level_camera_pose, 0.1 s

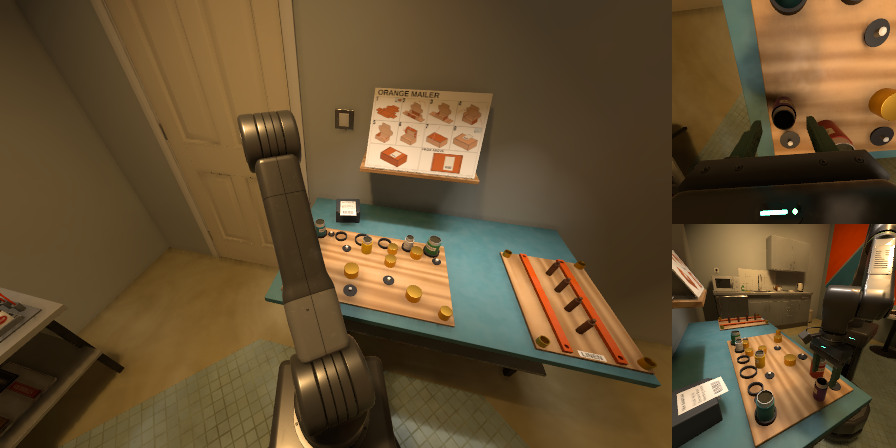R -139 682 671, 0 100 0, 97 0 -24, 63. Base. Camera 1540, 0 65 76, 100 0 0
R465670418500600500597500476063 B500500500

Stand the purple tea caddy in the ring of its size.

R465673418
